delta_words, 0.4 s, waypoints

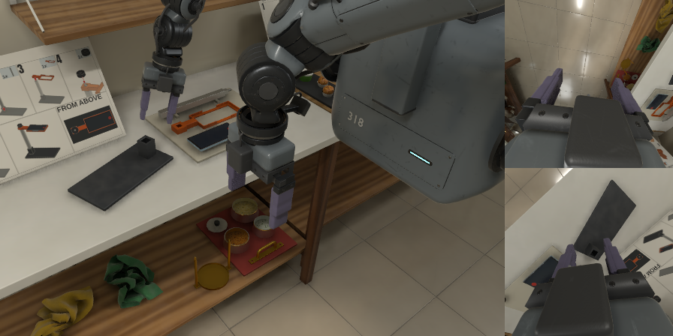R -209 588 949, -22 95 -20, -94 -26 -20, 54. L 28 467 520, 0 100 0, -61 0 79, 94. Base. Camera 771, 3 62 79, 100 -5 0

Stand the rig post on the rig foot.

R right 3 down 38 away 96 tipaway 6 ccw 39 tipleft 19 L right 0 tipaway 0 B500500500
